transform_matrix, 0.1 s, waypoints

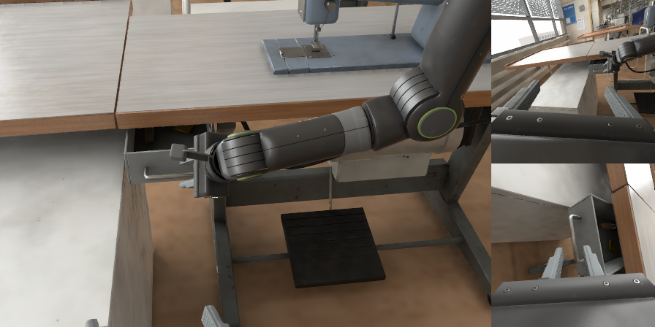R 523 -424 67, 46 -65 -60, -8 -71 70, 34. L 561 62 238, 30 -95 -7, -92 -27 -29, 110. Camera 517 402 673, -10 -81 -58, -99 13 0
right matrix: 0.886 -0.078 0.457 0.523 0.275 -0.706 -0.653 -0.424 0.373 0.704 -0.604 0.067; gripper: 0.034
left matrix: -0.261 -0.918 0.298 0.561 -0.153 -0.266 -0.952 0.062 0.953 -0.294 -0.071 0.238; gripper: 0.110

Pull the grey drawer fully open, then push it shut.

right matrix: 0.886 -0.077 0.457 0.527 0.275 -0.706 -0.653 -0.429 0.373 0.704 -0.604 0.063; gripper: 0.025
left matrix: -0.262 -0.918 0.298 0.562 -0.153 -0.266 -0.952 0.061 0.953 -0.295 -0.071 0.238
